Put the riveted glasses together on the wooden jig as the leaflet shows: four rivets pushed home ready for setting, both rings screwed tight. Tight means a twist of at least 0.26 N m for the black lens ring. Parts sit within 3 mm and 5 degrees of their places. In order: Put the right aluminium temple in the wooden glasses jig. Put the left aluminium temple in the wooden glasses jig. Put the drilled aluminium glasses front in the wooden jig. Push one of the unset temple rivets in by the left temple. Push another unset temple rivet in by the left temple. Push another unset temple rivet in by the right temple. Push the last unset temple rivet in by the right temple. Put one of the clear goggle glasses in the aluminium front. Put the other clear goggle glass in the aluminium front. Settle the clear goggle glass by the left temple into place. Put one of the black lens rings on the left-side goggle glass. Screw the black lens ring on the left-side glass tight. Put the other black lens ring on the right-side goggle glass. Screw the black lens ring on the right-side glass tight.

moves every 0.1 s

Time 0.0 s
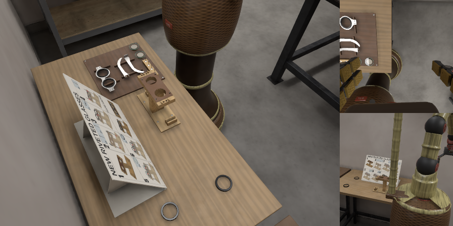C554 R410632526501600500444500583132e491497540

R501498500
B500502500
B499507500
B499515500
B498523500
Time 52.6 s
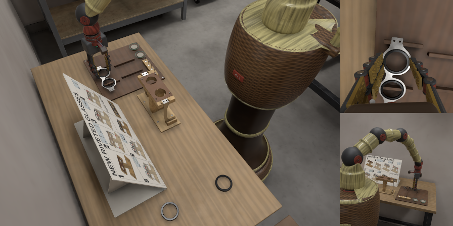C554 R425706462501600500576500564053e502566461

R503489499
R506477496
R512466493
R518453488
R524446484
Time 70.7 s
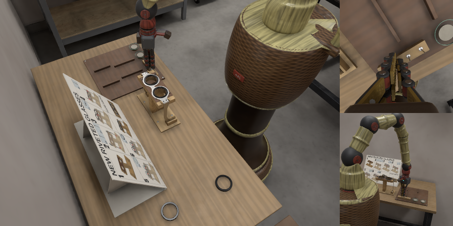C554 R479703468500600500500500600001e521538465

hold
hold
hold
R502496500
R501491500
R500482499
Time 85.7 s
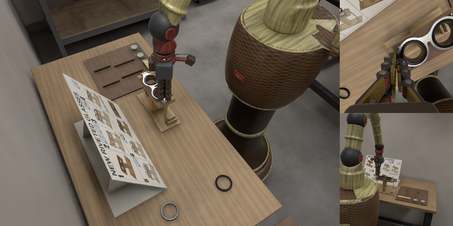C554 R496673396501600500500500600001e547516426

R501500501500500500506
hold
hold
hold
hold
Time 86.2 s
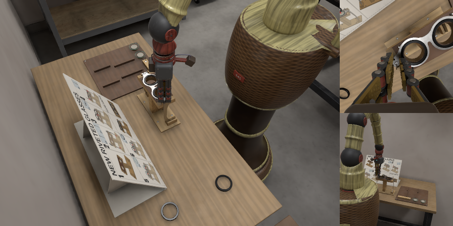C554 R496673396501600500500500600012e547517425

hold
R500495502
R500490502
R500483503
R499477507
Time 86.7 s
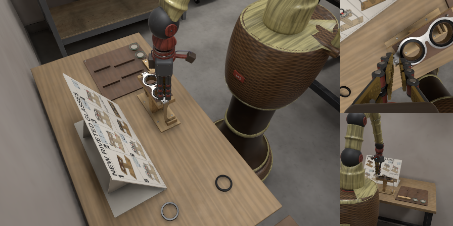C554 R496669396500600500500500600012e549515427

R496474519
R492475532
R487484548
R484493558501500500500
R483499563
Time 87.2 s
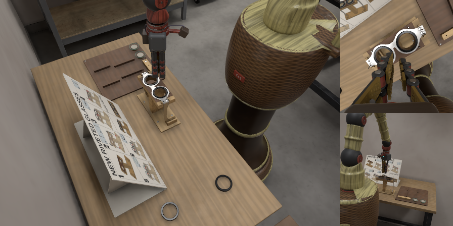C554 R490661417501600499500501600012e551509438

R482499563
R483500563
R484501562
R485506560
R485513556
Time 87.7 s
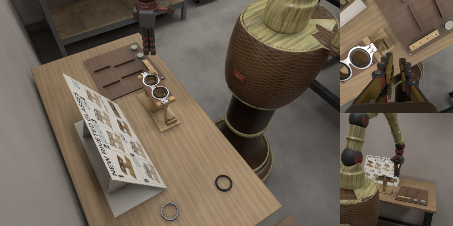C554 R481663448501600499500501600012e546510453

R487523551
R487531547
R489540543
R490544539
R492545534
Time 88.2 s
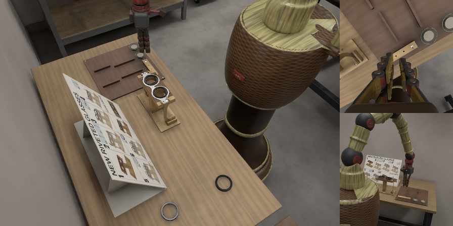C554 R474681470501600499500501600012e532522465

R494542530
R495535525
R496527519501500502500
R497518512
R499511507
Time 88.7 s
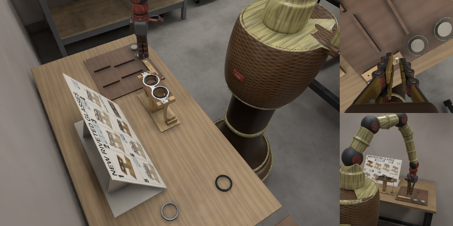C554 R471697481500600499500501600012e523536473

R500504503
hold
hold
hold
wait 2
R502498499
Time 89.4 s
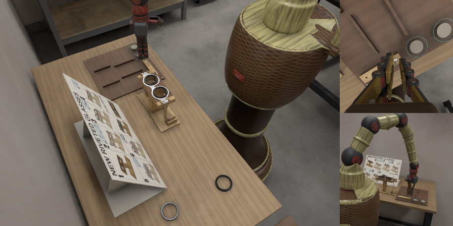C554 R471697481500600500500500600012e522537473

hold
R502498499
hold
hold
R502501499
R502504498
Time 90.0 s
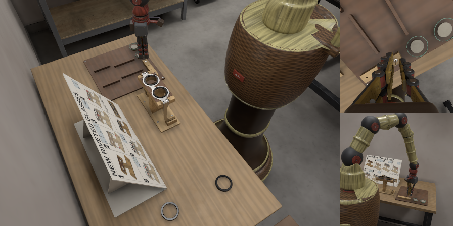C554 R471698481500600500500500600012e522537473

R502508498
R501509498
R502508499
R502506500
hold
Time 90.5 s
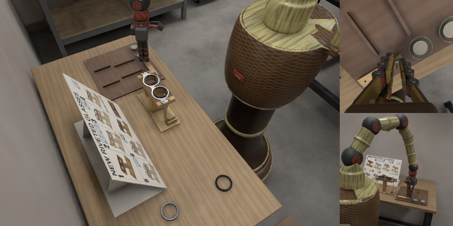C554 R472703480500600500500500600012e520540473

hold
hold
R501498499500500500488
hold
hold
hold
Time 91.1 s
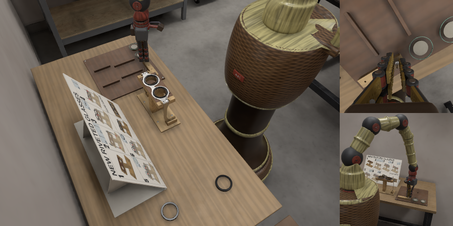C554 R471703480500600500500500600008e520541473

R502498500
hold
hold
hold
hold
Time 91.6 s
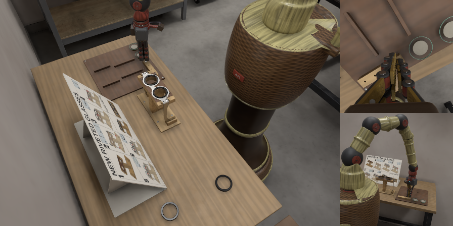C554 R472703480500600500500500600001e520541473

hold
hold
hold
R501495500
R502491499
R502483497
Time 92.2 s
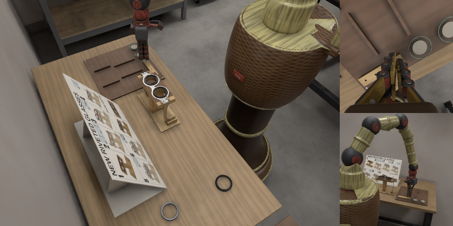C554 R471701480500600500500500600001e521540473

R504476493
R506464482
R507455473
R509450466
R511450463
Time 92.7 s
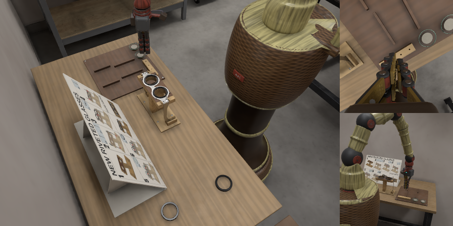C554 R475681469499600500500500600001e530525466

R511453460
R511458458
R512465455
R513473451
R514481446
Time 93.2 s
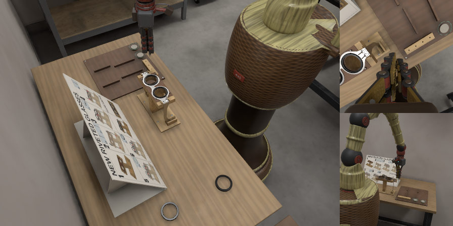C554 R480664446500600501500499600001e544512454

R515488443
R515494440
R516498439
R517499438
R517499440
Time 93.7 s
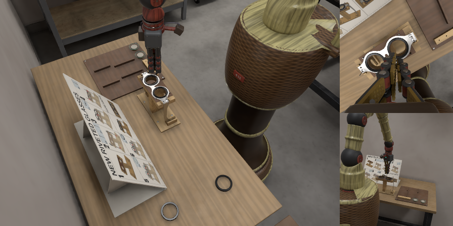C554 R488662416500600501500499600001e549510440

R515502446
R513506453
R510510463
R507511472
R505509483
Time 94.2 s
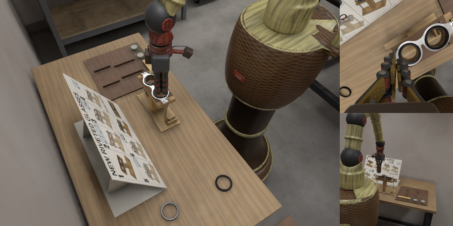C554 R493666396500600501500499600001e550513428

R503505491
R502502497
hold
R500499502
hold
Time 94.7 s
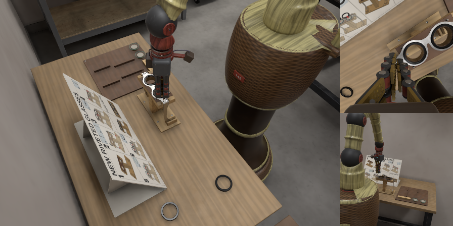C554 R494667394500600500500500600001e549514426

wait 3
R500499502
hold
hold
R501498502
hold
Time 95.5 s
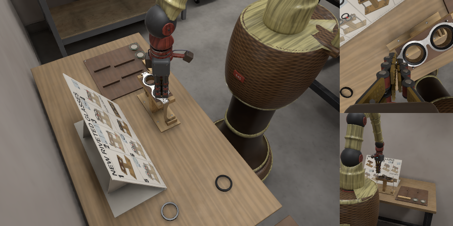C554 R494667395500600500500500600001e549514426

R501499502
R501500501
R500502501
R500503501
R501504502
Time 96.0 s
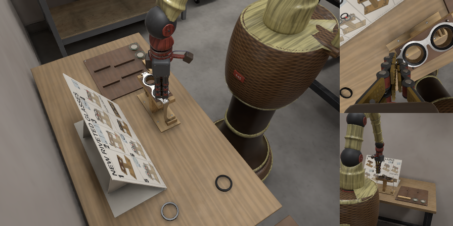C554 R494669395500600500500500600001e548515426

R501503502
R501503501
R501502501
hold
R500499501
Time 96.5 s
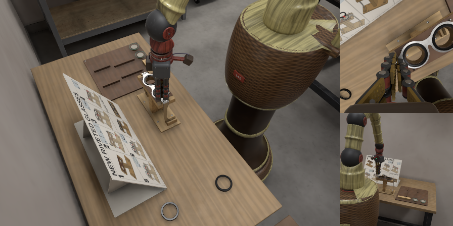C554 R494671395500600500500500600001e548516425

hold
hold
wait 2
R501500501
R501502501
R501504501
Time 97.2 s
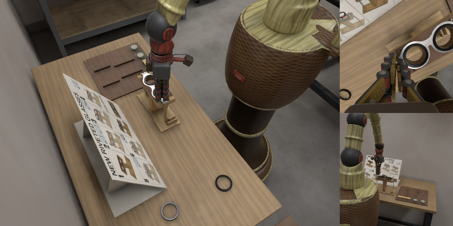C554 R494672395500600500500500600001e547517425

R500503501
R500502502
hold
hold
R501500501
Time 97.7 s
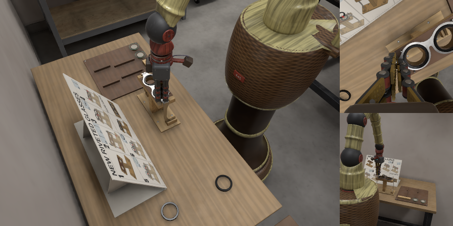C554 R494672395500600500500500600001e546517425

hold
hold
hold
hold
R501500502500500500510
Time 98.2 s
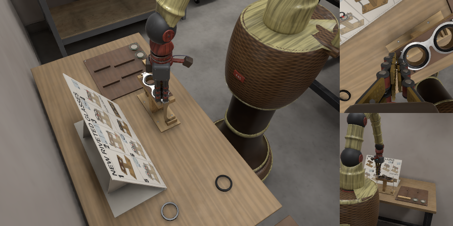C554 R494672395500600500500500600001e546517425

R501500502500500500506
hold
hold
hold
R501499501
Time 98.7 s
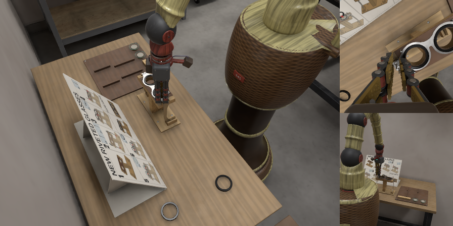C554 R494673395500600501500499600012e546518425

R501498501
R501495501
R500490502499500500540
R500482503499501500540
R499476508500502500540
R495474520500506500540
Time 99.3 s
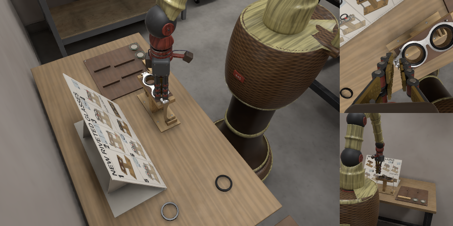C554 R493667396500600500501500600012e549514427

R492477535500510500540
R486484549500512500540
R484493559500512500540
R483499565500513499500
R483499565501513500500
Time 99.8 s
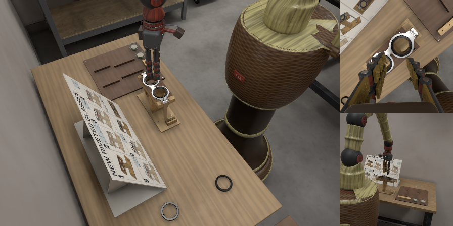C554 R487661420500600499521501598048e549510441

R483498565501513500500
R483499564501513500500
R483501564501513500500
R484505562502512500500
R485512558502512500500
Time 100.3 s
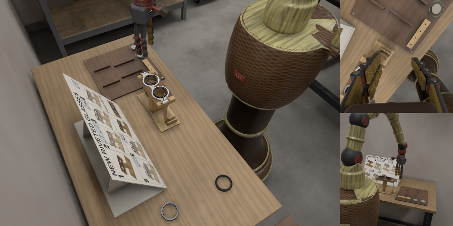C554 R477662452501600499542501591062e544511456

R486519554501513501500
R488529549501513501500
R489536546501513501500
R490544542501513500500
R491548539501513500500
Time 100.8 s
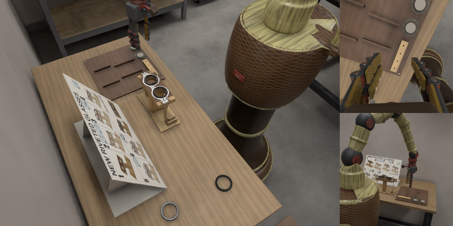C554 R470677477501600499562501578062e531524470

R492548535501512501500
R492544532501510501500
R494536526501508501500
R496528520501507501500
R498518514501505501500
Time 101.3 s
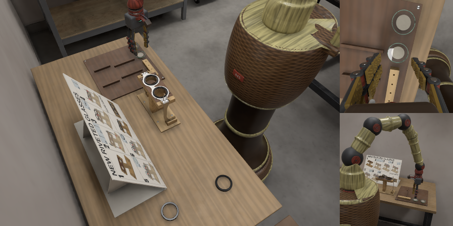C554 R466699492501600499575500566062e520541480

R499510508501503501500
R499503503
R501501501
Re494500500
hold
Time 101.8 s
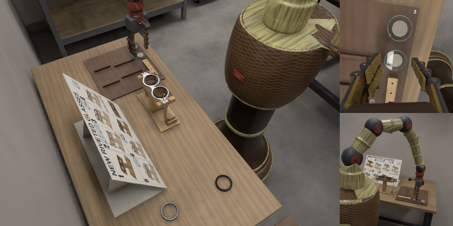C554 R465702494500600500576500564062e519543481

hold
R501500498
R501502497
R502505497
R502507498
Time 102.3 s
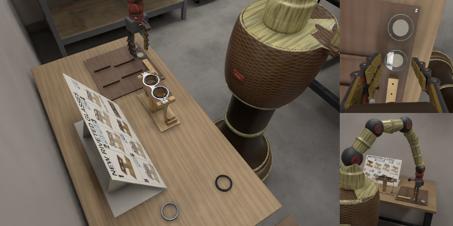C554 R465703494500600500576500564062e518544481

R502507499
R501505500
R501501500
hold
R502498499500500500484
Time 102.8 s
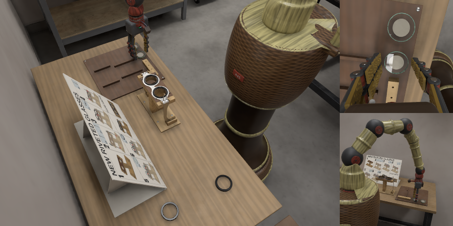C554 R465706494500600500576500564062e517546481

hold
hold
R501498500
hold
hold
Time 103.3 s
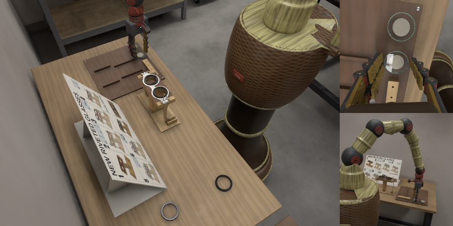C554 R465706493501600500576500565051e517546481

hold
hold
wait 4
R502497499
hold
R502498499
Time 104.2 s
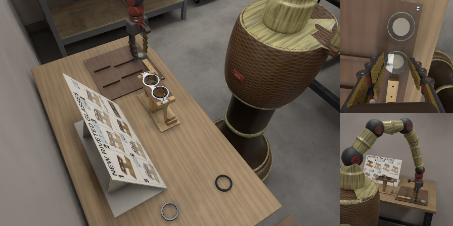C554 R465706493501600500576500564048e517546481

hold
hold
R501494499
R502489498
R503478494
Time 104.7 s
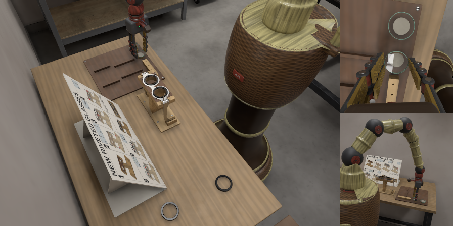C554 R466704493501600500576500564048e518545481

R505467489
R505453482
R507445476
R507440473
R507440472
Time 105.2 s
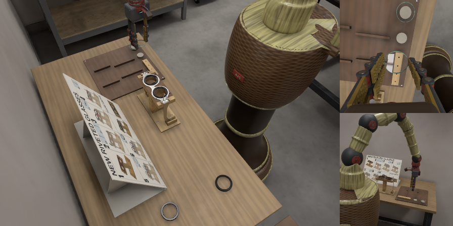C554 R468679482500600500576500565048e528527473

R507443470
R509449466
R510458460
R511467455
R513477448
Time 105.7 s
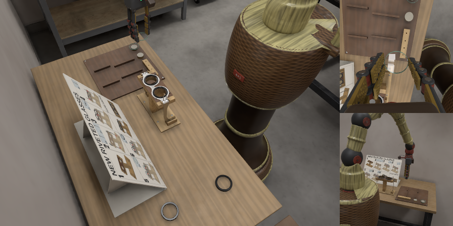C554 R473658463500600500576500565048e542511462

R515486443
R516493439
R516498438
R515505441
R514511447
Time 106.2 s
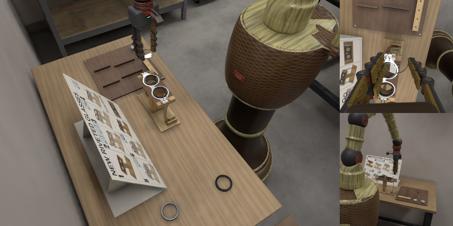C554 R480657433500600501576499565048e548508448

R511518458
R508522468
R506524480
R504523489
R502518496
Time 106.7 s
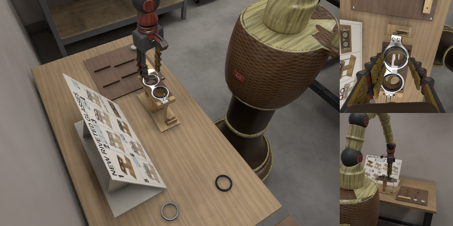C554 R483668421501600500576499564048e543514440

R501512499499500501500
R501506500
hold
hold
hold
R501499500
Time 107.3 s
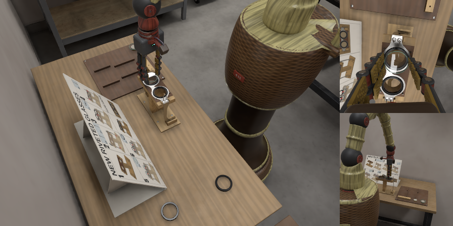C554 R483671421500600500576500564048e541516439

R501501500
R501503500
R501504500
R501504500
R501503501
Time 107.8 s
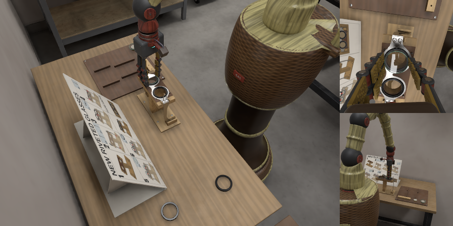C554 R483673420500600500576500565048e540517439

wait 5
R501499501
hold
hold
hold
hold
R501500501500500500510
hold
hold
hold
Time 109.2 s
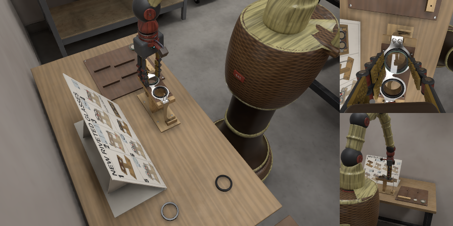C554 R483674421500600500576500564049e540518439

hold
hold
hold
hold
R501497500
R501494500
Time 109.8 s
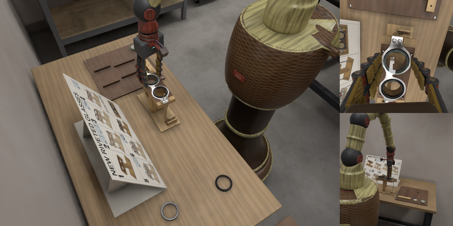C554 R483674421500600500576500564059e540518439

R500491501500500500504
R499486505
R496483511500501500500
R489484524500502500500
R482489538500504500500
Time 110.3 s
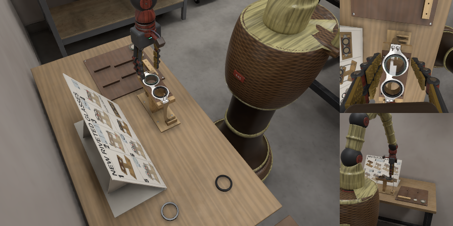C554 R480667427500600500578500563063e542515442

R476495550500505500500
R472497556500506500500
R471498558500506500500
R471499558501506501500
R473499558501506501500
